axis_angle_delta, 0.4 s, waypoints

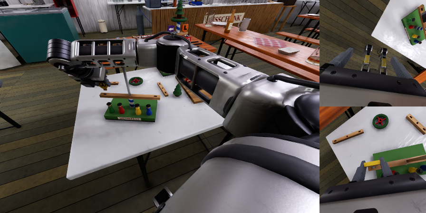R 604 -119 156, 44 -37 -82, -66 -75 -1, 39. L 386 119 354, 0 0 -100, 0 -100 0, 110. Base. Head -38 45. Camera 104 -50 454, 56 -43 -71, -61 -79 0

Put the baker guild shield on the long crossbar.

right position: -0.5 0.9 -1.6; rotation: 0.11 -0.81 0.58 0.9; gripper: 2.9
left position: 0.0 0.0 0.0
base: 0.0 0.0 0.0
head: 0.1 -0.1
